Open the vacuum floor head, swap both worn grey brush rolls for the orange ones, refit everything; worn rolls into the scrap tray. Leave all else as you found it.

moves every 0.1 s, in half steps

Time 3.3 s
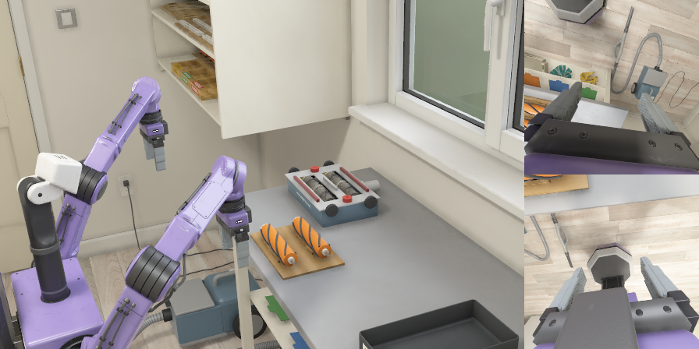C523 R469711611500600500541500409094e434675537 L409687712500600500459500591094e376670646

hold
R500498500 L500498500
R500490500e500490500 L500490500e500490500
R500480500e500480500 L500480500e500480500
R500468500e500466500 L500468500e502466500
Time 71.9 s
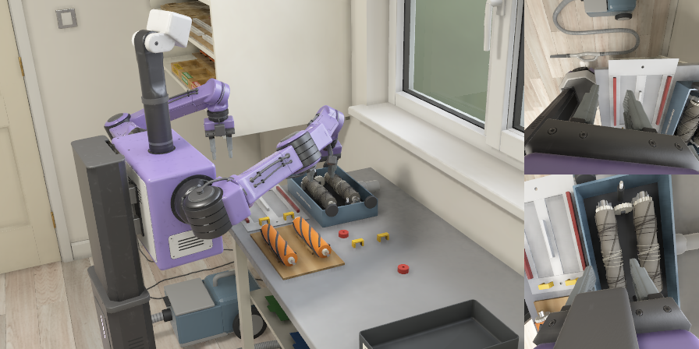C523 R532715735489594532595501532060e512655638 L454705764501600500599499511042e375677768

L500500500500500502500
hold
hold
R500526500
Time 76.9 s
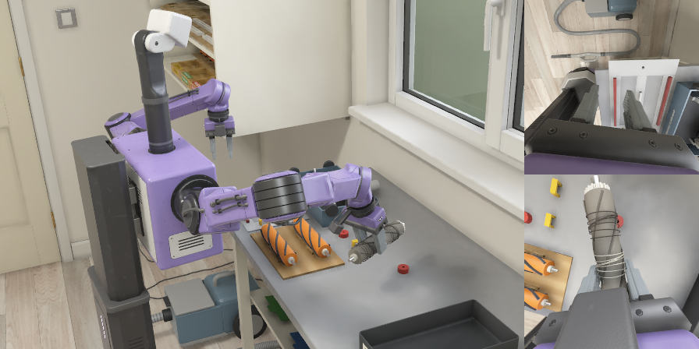C523 R555715620524594524571500430044e498638540 L454706764500600500599500511042e375677768

R513500428500520500500
R519500419500522500500e471738442
R520502411498524500500e465696474
R524502392498530500500e448640483
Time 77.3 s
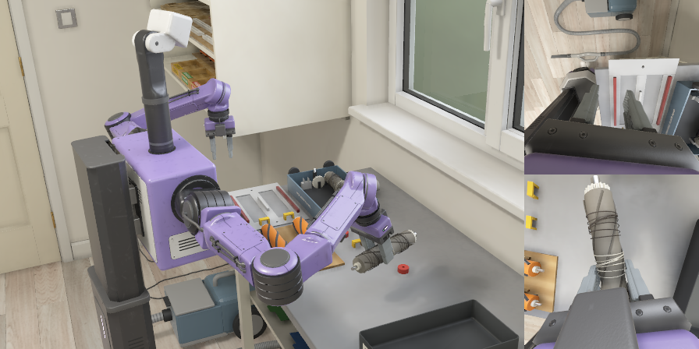C523 R558715607526594522563501422044e495675529 L455705763500600500599500511042e375677768

R526502369498536500500e433592480
R528502350498542498500e427564479
R529502342498542500500e434552486
R524502361498536500500
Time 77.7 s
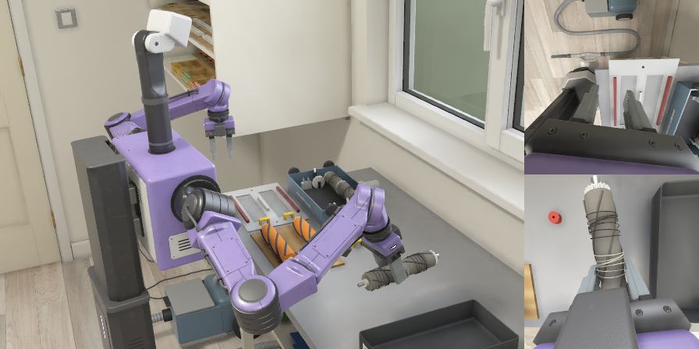C523 R563715584531594516544501410044e484689526 L454705764500600500599500511042e375677768

R521500388498530500500
R513500430
R507500462
R502500487498504500500
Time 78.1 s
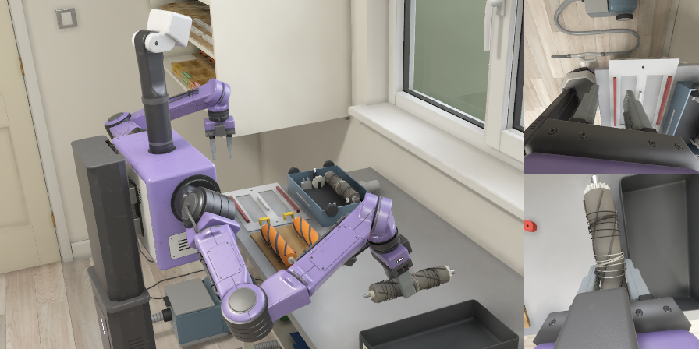C523 R565715573532594512535500406044e480693526 L454705764500600500599500511042e375677768

hold
hold
hold
R509500472
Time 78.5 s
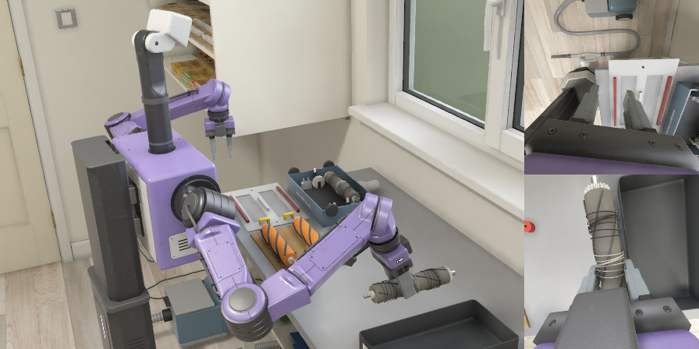C523 R565715572532594512534500406044e480693526 L454705764500600500599500511042e375677768

R519500441
R532502402e491520504
R542506378e497520507
R548508365500502498500
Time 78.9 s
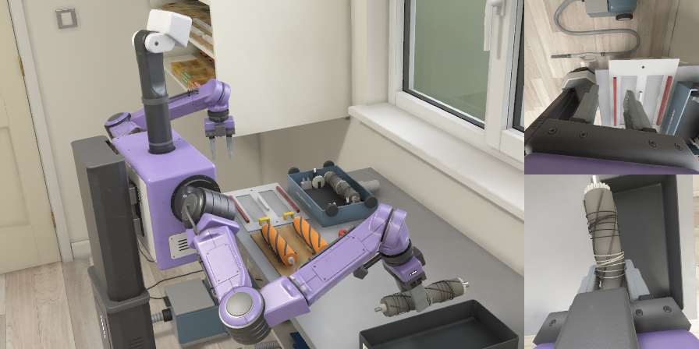C523 R570716557532594512534501406044e479695526 L454705764500600500599500511042e375677768

R548518365e502494498
R539546385
R530578411
R517594448498502498500
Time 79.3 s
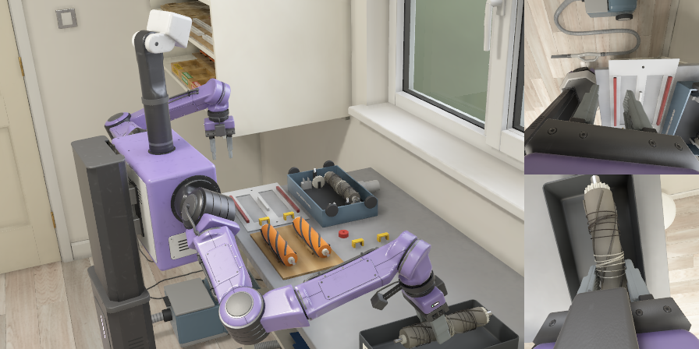C523 R576724539532594512534501406044e479695526 L454705764500600500599500511042e375677769

R507592474
R503574493e489526508
R500554500e493522507
R500532502
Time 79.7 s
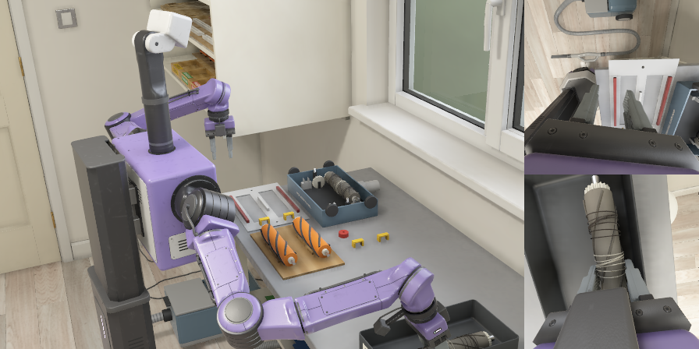C523 R577735537532594511533500406044e477699527 L454705764500600500599500511042e375677769

hold
hold
hold
R500502500500500500510
R500502500500500500508
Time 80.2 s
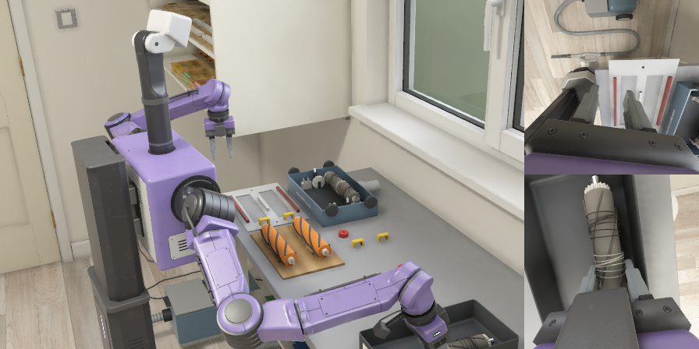C523 R577737537532594511533499406052e477699528 L454705764500600500599500511042e375677769

hold
hold
R498494500
R498468500
